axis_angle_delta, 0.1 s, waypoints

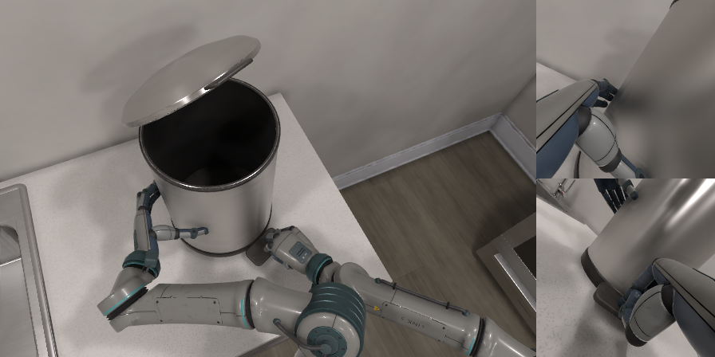R 423 362 942, 17 47 -87, 28 82 49, 0, tips 21 45 80, 17 52 120, 6 36 86, -9 31 78, -19 32 71. L 391 548 1084, 86 -37 -35, -40 -92 0, 93, tips 15 24 116, 21 -121 108, 4 -121 112, -12 -117 113, -29 -112 91. Camera 126 283 1829, 46 15 -87, 38 -92 4

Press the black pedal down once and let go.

right position: 0.3 0.2 -1.9; rotation: -0.72 0.51 -0.48 1.4; thumb: -0.1 0.0 0.0; index: 0.1 -0.4 -0.1; middle: 0.0 0.0 0.0; ring: 0.0 0.0 0.0; little: -0.1 0.0 0.1
left position: 0.3 0.2 -0.2; rotation: 0.25 0.86 0.45 0.9; thumb: 0.0 -0.3 0.0; index: 0.1 0.1 0.1; middle: 0.0 0.0 0.0; ring: 0.0 0.0 0.0; little: 0.0 -0.1 -0.1
